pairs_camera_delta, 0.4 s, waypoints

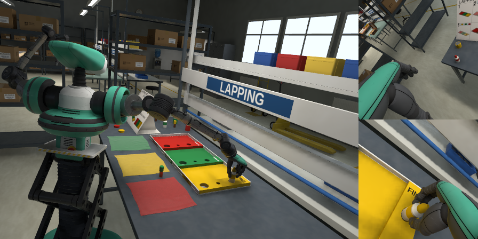R 273 278 1240, -12 95 29, 91 -1 42, 22, tips 15 26 125, 25 65 125, 6 62 125, -10 43 56, -22 42 51. L -778 -368 1627, -11 95 28, -9 27 -96, 96, tips 15 12 123, 21 -106 124, 4 -106 125, -13 -107 122, -28 -104 102. Base. Camera 1491, 11 -96 -27

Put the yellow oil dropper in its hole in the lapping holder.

R: position x=-1 y=+6 z=+2 grip=-15 thumb thumb_x=+2 thumb_y=+12 thumb_z=-3 index index_x=-1 index_y=-8 index_z=-3 middle middle_x=+0 middle_y=-3 middle_z=-1 ring ring_x=+0 ring_y=+0 ring_z=+0 little little_x=+0 little_y=+0 little_z=+0 | L: position x=+0 y=+0 z=+0 | base forward=+0 left=+0 turn_left=+0.0
